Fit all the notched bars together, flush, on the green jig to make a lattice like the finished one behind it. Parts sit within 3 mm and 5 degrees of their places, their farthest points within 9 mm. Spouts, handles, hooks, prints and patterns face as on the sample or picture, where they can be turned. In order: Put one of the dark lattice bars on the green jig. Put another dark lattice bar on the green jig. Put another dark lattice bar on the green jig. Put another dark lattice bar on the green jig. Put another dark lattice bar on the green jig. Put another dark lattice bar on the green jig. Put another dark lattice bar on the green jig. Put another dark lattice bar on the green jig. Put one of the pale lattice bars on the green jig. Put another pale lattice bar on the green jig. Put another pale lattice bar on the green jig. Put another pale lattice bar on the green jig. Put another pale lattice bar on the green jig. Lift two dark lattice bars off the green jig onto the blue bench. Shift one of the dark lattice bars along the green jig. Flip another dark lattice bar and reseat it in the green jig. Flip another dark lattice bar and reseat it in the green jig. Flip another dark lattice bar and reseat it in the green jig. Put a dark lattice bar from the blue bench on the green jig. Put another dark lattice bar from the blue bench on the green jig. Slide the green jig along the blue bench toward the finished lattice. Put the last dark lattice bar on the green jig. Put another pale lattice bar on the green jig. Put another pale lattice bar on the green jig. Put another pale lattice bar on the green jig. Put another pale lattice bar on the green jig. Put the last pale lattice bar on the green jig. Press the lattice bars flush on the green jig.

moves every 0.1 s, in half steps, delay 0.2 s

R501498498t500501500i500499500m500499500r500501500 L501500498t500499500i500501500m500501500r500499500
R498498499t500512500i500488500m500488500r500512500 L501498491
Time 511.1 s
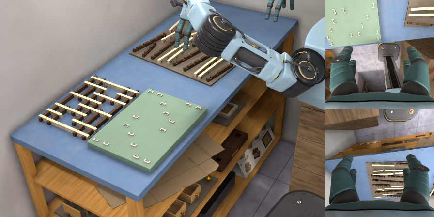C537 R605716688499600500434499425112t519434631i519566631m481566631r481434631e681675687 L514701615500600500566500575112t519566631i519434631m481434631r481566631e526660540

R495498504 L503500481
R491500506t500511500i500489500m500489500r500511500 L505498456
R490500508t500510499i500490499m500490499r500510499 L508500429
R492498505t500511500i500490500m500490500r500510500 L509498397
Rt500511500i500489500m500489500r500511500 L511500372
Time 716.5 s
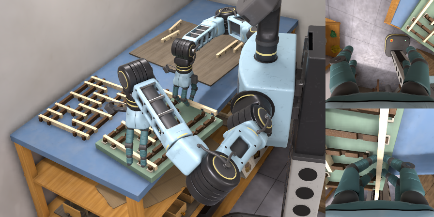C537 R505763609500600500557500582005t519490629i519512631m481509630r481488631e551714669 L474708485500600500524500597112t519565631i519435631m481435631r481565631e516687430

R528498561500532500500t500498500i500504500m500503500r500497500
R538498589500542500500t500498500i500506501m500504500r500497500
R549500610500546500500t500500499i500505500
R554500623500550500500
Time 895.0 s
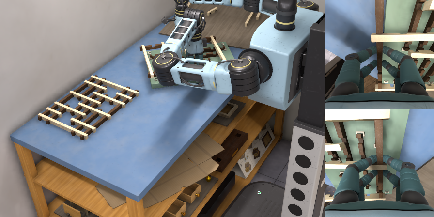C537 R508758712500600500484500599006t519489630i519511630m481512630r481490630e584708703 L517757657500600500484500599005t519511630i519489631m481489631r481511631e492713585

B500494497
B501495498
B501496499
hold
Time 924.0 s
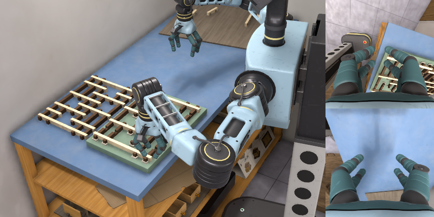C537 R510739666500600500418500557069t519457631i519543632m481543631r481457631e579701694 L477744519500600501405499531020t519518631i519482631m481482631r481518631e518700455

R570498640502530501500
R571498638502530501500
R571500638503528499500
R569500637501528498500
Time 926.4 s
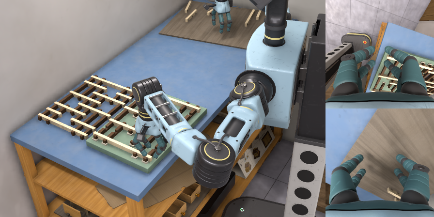C537 R555766758500600500469500595069t519457631i519543631m481543631r481457631e597705695 L477744519499600501405499531020t519518631i519482631m481482631r481518631e518700455

hold
hold
hold
hold
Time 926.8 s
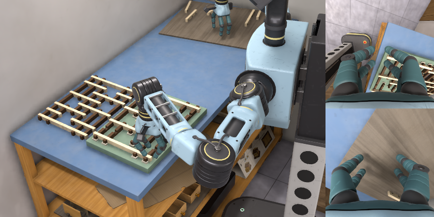C537 R554768758500600500469500595069t519457631i519543631m481543631r481457631e597705695 L477744519499600501405499531020t519518631i519482631m481482631r481518631e518700455

hold
R502498497
R500498496
hold
R500498496
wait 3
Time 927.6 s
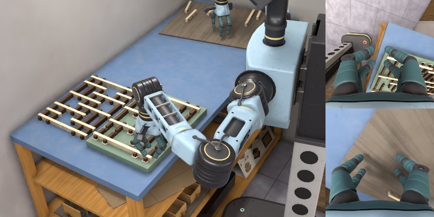C537 R554768757500600500469500595069t519457631i519543631m481543631r481457631e598705695 L477744519499600501405499531020t519518631i519482631m481482631r481518631e518700455

R500506496
R502516494501500498500
R502526494
R500530496
R499526497
R501522498
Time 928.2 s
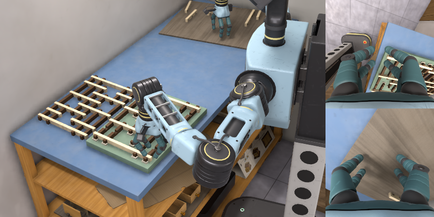C537 R554770757500600500469500595069t519457631i519543631m481543631r481457631e598706695 L477744519499600501405499531020t519518631i519482631m481482631r481518631e518700455

R501518498
R501514498
R501512498
R501514498
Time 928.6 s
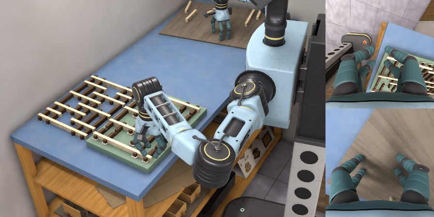C537 R554774757500600500469500595069t519457631i519543631m481543631r481457631e597707695 L477744519499600501405499531020t519518631i519482631m481482631r481518631e518700455

R499514497t500498500
R499514494i500499500
R494514487m500499500
R490514479500500500500t500497500i500498499
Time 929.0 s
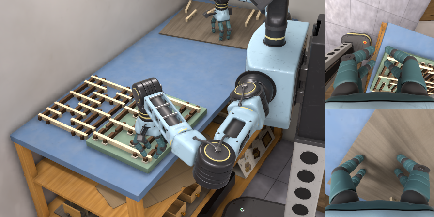C537 R554774756500600500470500595069t519459631i519544631m481544631r481457631e597707695 L477744518499600501405499531020t519518631i519482631m481482631r481518631e518700455

R483514468500502500500t500496500m500498500
R480512461i500497500
R478512457500502500500t500496500i500499500r500499501
R476512456500502500500t500495501
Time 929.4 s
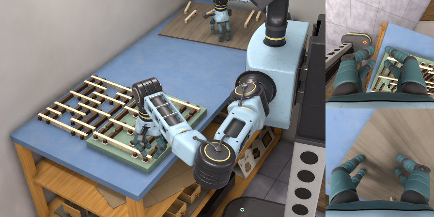C537 R553774753500600500470500596068t519459631i519543631m481544631r481457631e598707695 L477744519499600501405499531020t519518631i519482631m481482631r481518631e518700455

R480512461500502500500i500501501
R483512468500502500500m500498501
R490514479t500497500
hold
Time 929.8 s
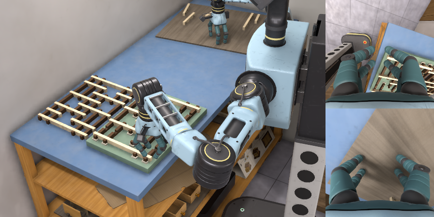C537 R549774747501600499472501596069t518457631i519542631m481543631r481457631e601706694 L477744519499600501405499531020t519518631i519482631m481482631r481518631e518700455

R499514494m500498500
Rt500499500i500499500r500501500
Rt500505500i500492500m500492500r500507500
Rt500509499i500485499m500486499r500513499
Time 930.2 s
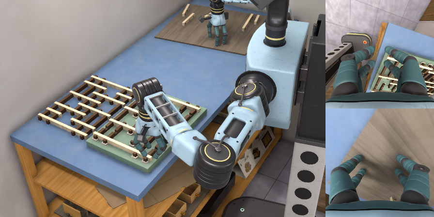C537 R549774745501600500472500596072t518455631i519544631m481544631r481458631e602705694 L477744518499600501405499531020t519518631i519482631m481482631r481518631e518700455

Rt500511500i500483499m500484499r500515499
R498512496i500488500m500488500r500511500
R498510492t500502500i500497500m500497500r500504500
R492510483500502500500t501500500i500503500m500503500r500497500
R487510473t500498500i500505500m500505500r500494500
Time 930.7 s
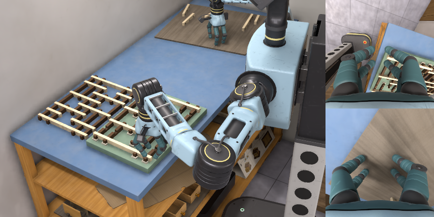C537 R548774745500600500472500596054t518462631i519533631m481533631r481467630e603705694 L477744518499600501405499531020t519518631i519482631m481482631r481518631e518700455

R478510460500504500500t500496501i500505501m500505501r500492501
R475510451500504500500i500505501m500505501
R471510441500504500500t500495501i500504501m500504501r500494501
R467510433500504500500i500504500m500504500r500494500
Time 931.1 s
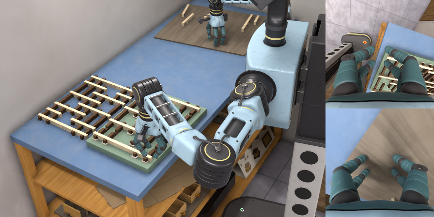C537 R547774742500600500473500596056t518464631i519536631m481536631r481466630e604705694 L477744519499600501405499531020t519518631i519482631m481482631r481518631e518700455

R465512425500506500500t500495500
R459512419500506500500
R456510413500506500500i500502500
R454510409500506500500
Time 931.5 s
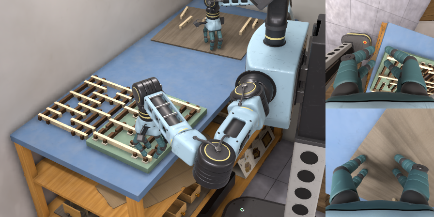C537 R542774733500600500476500597061t518463631i519540631m481540631r481461631e605704694 L477744519499600501405499531020t519518631i519482631m481482631r481518631e518700455

R453510403500506500500m500501500
R451510402498508499500
R450510399498508499500m500501500
R450510399500508500500
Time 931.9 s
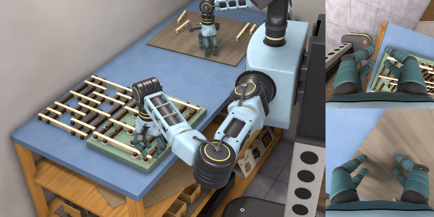C537 R535774720500600500480500598063t518462631i519541631m481541631r481461631e605705694 L477744519499600501405499531020t519518631i519482631m481482631r481518631e518700455

R450510397500506500500
R452510398500506500500e461506506
R452510400498506499500e455508504
R453510403498508499500
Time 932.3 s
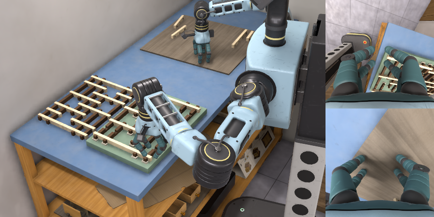C537 R527774705500600500484500599065t518461631i519542631m481542631r481460631e601706694 L477744519499600501405499531020t519518631i519482631m481482631r481518631e518700455

R455510407
R457510411500506500500
R460510415500506500500
R462510421500506500500
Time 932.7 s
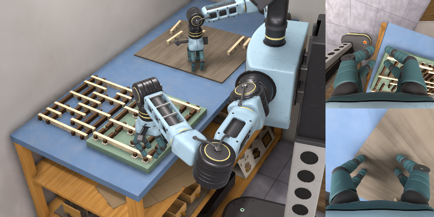C537 R519774690500600500488500599066t518461631i519543631m481543631r481460631e594707695 L477744519499600501405499531020t519518631i519482631m481482631r481518631e518700455

R465510428498506499500
R470510436
R475510446500504500500
R480510454
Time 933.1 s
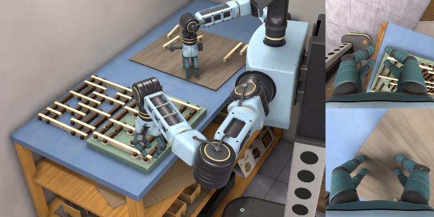C537 R513774678500600500492500600066t518461631i519543631m481543631r481460631e587709695 L477744519499600501405499531020t519518631i519482631m481482631r481518631e518700455

R486510467
R490510475
hold
R498506492498500499500
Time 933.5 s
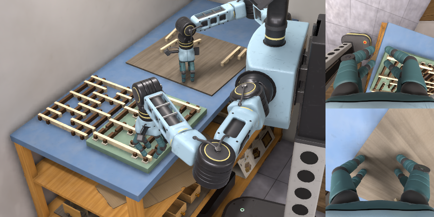C537 R509774671500600500494500600066t518461631i519543631m481543631r481460631e581711694 L477744519499600501405499531020t519518631i519482631m481482631r481518631e518700455

R500500496
R500492496
R501476498500500500500r500499500
R501462498
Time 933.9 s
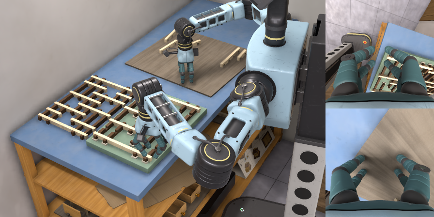C537 R508774669500600500494500600068t518460631i519544631m481544631r481459631e580711694 L477744519499600501405499531020t519518631i519482631m481482631r481518631e518700455

R503448499t500499500i500501500m500501500r500498500
R503446499i500501500m500501500
R502452501
R500460500
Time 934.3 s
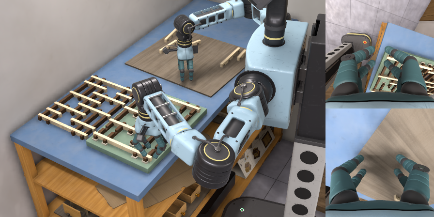C537 R508770669500600500494500600068t518458631i519542631m481542631r481459631e580710694 L477744519500600501405499531020t519518631i519482631m481482631r481518631e518700455

R501472498
R503482499
hold
hold
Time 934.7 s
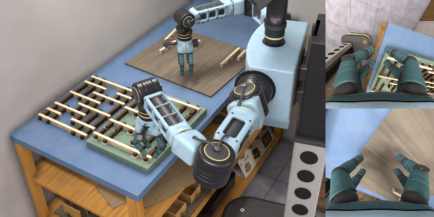C537 R508763669500600500494500600069t518458631i519543631m481543631r481457631e580708694 L476744519500600501405499531020t519518631i519482631m481482631r481518631e518700455

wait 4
R502500501
hold
hold
R509500504500496500500t500512500i500488500m500488500r500513500
R518500509500490500500
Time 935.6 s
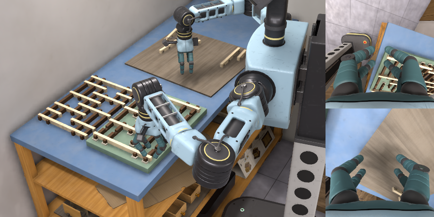C537 R508762669500600500494500600069t518458631i519543631m481543631r481457631e580708694 L477744519499600501405499531020t519518631i519482631m481482631r481518631e518700455

R535500520500480500500t500512500i500489500m500488500r500512500
R552498531500470500500t500512500i500488500m500488500r500512500
R574498545500460500500t500512500i500488500m500488500r500512500
R592498557500454500500t500511500i500488500m500488500r500512500
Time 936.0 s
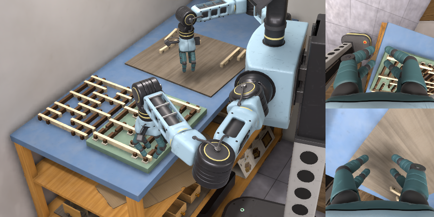C537 R511762671500600500488500599046t518470631i519532631m481532631r481469631e583708694 L476744519500600501405499531020t519518631i519482631m481482631r481518631e518700455

R608500565500448500500t500505500i500494500m500495500r500505500
R617500570500448500500t500503500i500495500m500495500r500504500
R618500571500446500500t500504499i500494498m500494499r500505499
R618500571501446498500t500501500i500497500m500497500r500502500
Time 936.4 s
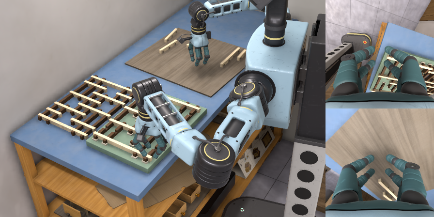C537 R525762679500600500464500593024t518481631i519521631m481521631r481480631e597705695 L477744519500600501405499531020t519518631i519482631m481482631r481518631e518700455

R612502567501446498500i500499500m500499500
R603504561501448498500
R588510552501450498500e576484463
R575518543501456498500e559486467
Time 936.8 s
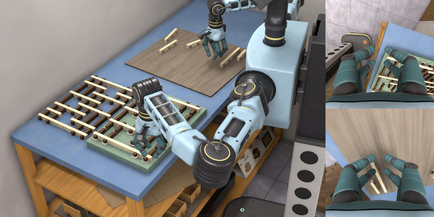C537 R543762690500600500439500579019t518483631i519518631m481517631r481483631e617700690 L477744519500600501405499531020t519518631i519482631m481482631r481518631e518700455

R556522531500464500500e539492475
R540522523500474500500
R525514513500482500500
R515508507
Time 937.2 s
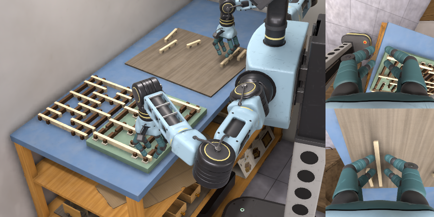C537 R554765697500600500422500563019t518482631i519518631m481518631r481482631e628697685 L477744519500600501405499531020t519518631i519482631m481482631r481518631e518700455

hold
hold
hold
hold
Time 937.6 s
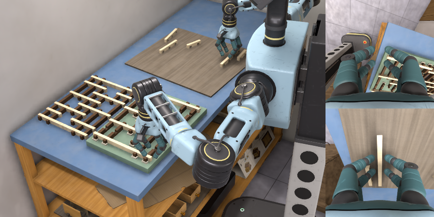C537 R556767698500600499419500558019t518482631i519518631m481518631r481482631e629696683 L477744519499600501405499531020t519518631i519482631m481482631r481518631e518700455

R503510499
R503520499503500499500
R503530499
R503534499
R501530498
R501522498
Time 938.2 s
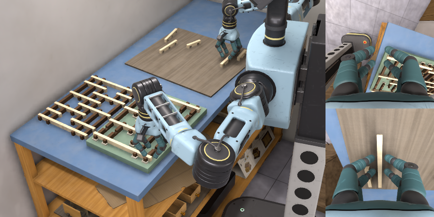C537 R556769698500600500419500558019t518482631i519518631m481518631r481482631e629696684 L477744519499600501405499531020t519518631i519482631m481482631r481518631e518700455

R501512498
hold
R503502499
Rt500505500i500495500m500495500r500504500
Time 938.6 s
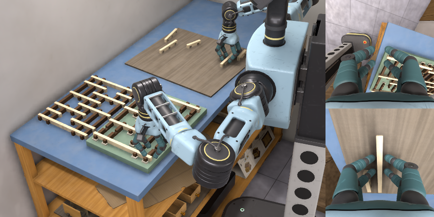C537 R556773698500600501419500558019t518482631i519518631m481518631r481482631e628696684 L477744519499600501405499531020t519518631i519482631m481482631r481518631e518700455

hold
Rt500505500i500495500r500504500
Rt500505500i500495500m500495500r500504500
Rt500505500i500495500m500495500r500504500
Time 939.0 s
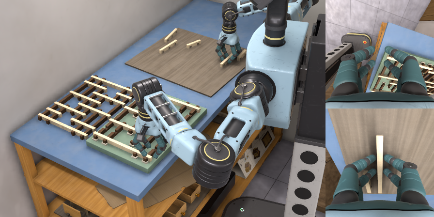C537 R557774698500600501419500558013t518486631i519515631m481515631r481485631e628696684 L477744519499600501405499531020t519518631i519482631m481482631r481518631e518700455

Rt501500500i500499500m500498500r500504500
Rt500504498i500494497m500495498r500505498
Rt500509496i500486494m500488495r500511495
Rt500514493i500480490m500481490r500518491
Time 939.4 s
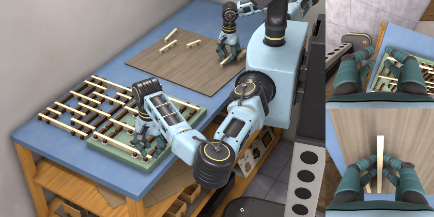C537 R557773698500600501419500558009t518488632i519513632m481512632r481487631e628696684 L477744519499600501405499531020t519518631i519482631m481482631r481518631e518700455

Ri500480490m500481490r500518491
R501498498
R501490498t500512495m500482491
R501478498
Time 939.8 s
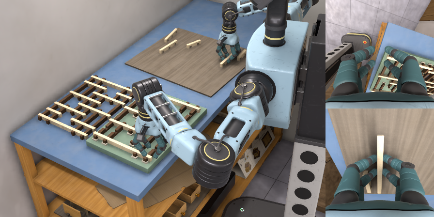C537 R557774698500600501419500558006t518490631i519512631m481511631r481489630e628696684 L477744519500600501405499531020t519518631i519482631m481482631r481518631e518700455

R500458496500502500500
R496444491500506500500
R485438476500514500500
R470442457500522500500
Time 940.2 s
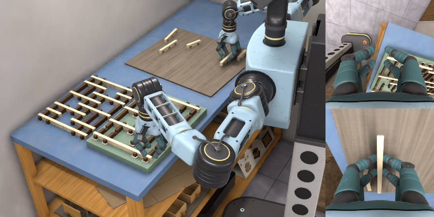C537 R556771698500600501419500558006t518489631i519512631m481511631r481489630e629696684 L477744519499600501405499531020t519518631i519482631m481482631r481518631e518700455

R452456431500534500500
R437472410500542500500
R425486390499548502500
R417494381499550502500
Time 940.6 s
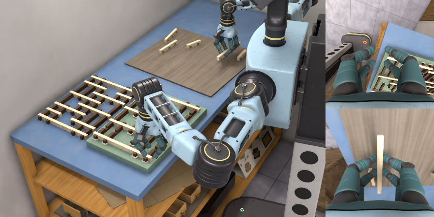C537 R553762693501600501425500566006t518489631i519512631m481511631r481489630e627696685 L477744519499600501405499531020t519518631i519482631m481482631r481518631e518700455

R414498374499552502500
R411498372497554501500
R412498370497554501500e353538529
R411500372499554502500e344534517
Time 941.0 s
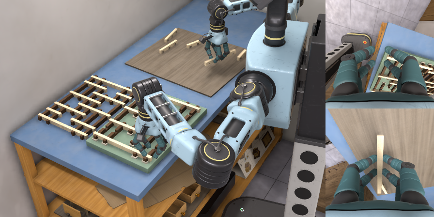C537 R540760676501600501445499583006t518489631i519512631m481511631r481489630e614700691 L477744519499600501405499531020t519518631i519482631m481482631r481518631e518700455

R411500372499554502500
R411500372499554502500
R411500372499554502500
R410500369499554502500
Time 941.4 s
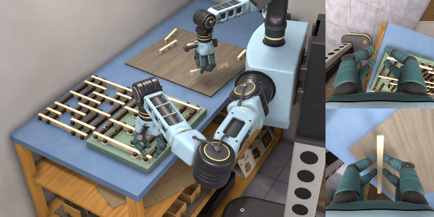C537 R526761656501600501471499596006t518489631i519512631m481511631r481489630e591706695 L477744519499600501405499531020t519518631i519482631m481482631r481518631e518700455

R412500370499554502500
R412500370499554502500
R411500372499554502500
R411500372499554502500
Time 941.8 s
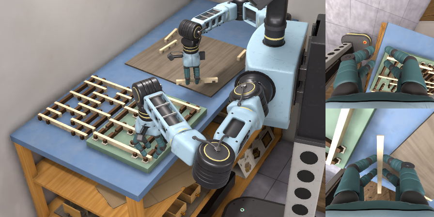C537 R511761636501600501499499600006t518489631i519512631m481511631r481489630e565711689 L476744519499600501405499531020t519518631i519482631m481482631r481518631e518700455

R414500378499554502500
R420500384499554502500
R430506401501550503500
R441512417501546503500
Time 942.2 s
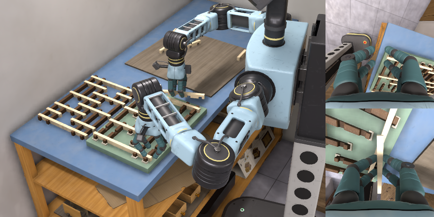C537 R497761616502600501527499596006t518489631i519512631m481511631r481489630e544713675 L476744519499600501405499531020t519518631i519482631m481482631r481518631e518700455

R456516439499538502500
R469516456498528503500
R480512475498518503500
R490508486
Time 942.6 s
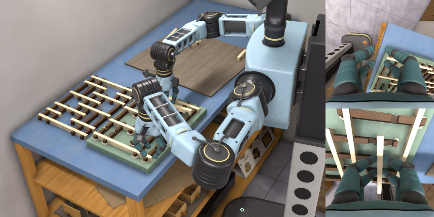C537 R487762602502600501551498586006t518489631i519512631m481511631r481489630e533714661 L476744518499600501405499531020t519518631i519482631m481482631r481518631e518700455

hold
hold
hold
hold
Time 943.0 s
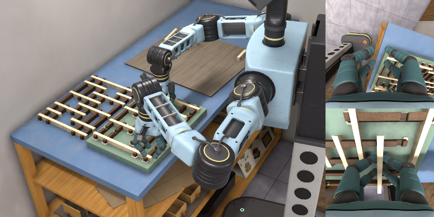C537 R484764599501600501557499582006t518489631i519512631m481511631r481489630e531714658 L476744519499600501405499531020t519518631i519482631m481482631r481518631e518700455

hold
hold
R502498504
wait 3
R504500500500498500500t500514494i501477488m501478488r501521489
R504502500500496500500t500521488i501467479m501468479r501531480
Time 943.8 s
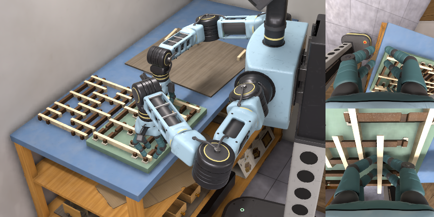C537 R484764599500600500557500582006t518489631i519512631m481511631r481489630e532714658 L476744519500600501405499531020t519518631i519482631m481482631r481518631e518700455

R504506500t500523487i501465477m501467477r501533478
R504510500i501465477m501467477r501533478
R504512500r501533478
R502512501
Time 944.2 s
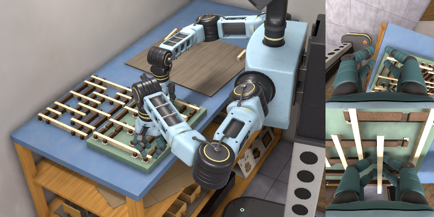C537 R484765599500600500556499583005t518490630i519511631m481510630r481489630e532715658 L476744519500600501405499531020t519518631i519482631m481482631r481518631e518700455

R502512501
R502516501
R502518501
R503518502
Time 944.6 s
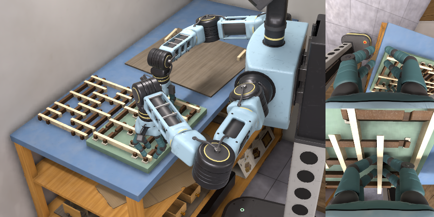C537 R484766599500600500556499583005t518490630i519511631m481510630r481489630e532715658 L477744519499600501405499531020t519518631i519482631m481482631r481518631e518700455

R503520502
R503520502t500517492i501472484m501474485r501526485
R502512501t500506498i500490496m500490496r500509496
Rt500499500i500501500m500501500r500499500
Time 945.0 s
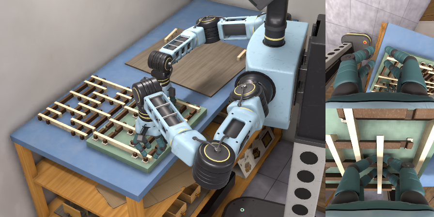C537 R485769599500600500556499583005t518490630i519511631m481510630r481489630e532716658 L477744519499600501405499531020t519518631i519482631m481482631r481518631e518700455

R502502501t500497500i500503500m500503500r500497500
Rt500496500i500505500m500505500r500496500
hold
Rt500497500
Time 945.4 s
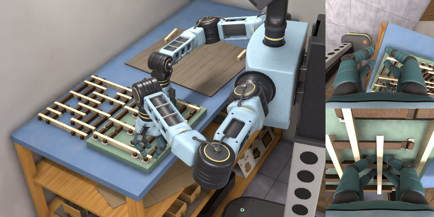C537 R484770599500600500556499583010t518487631i519513631m481513631r481486630e532717658 L477744519499600501405499531020t519518631i519482631m481482631r481518631e518700455

Ri500504501m500502500
Rt500497500m500502500
R503498502i500504501
R503490502m500501500
R503480502t500501500i500504501
R503468502t500501500
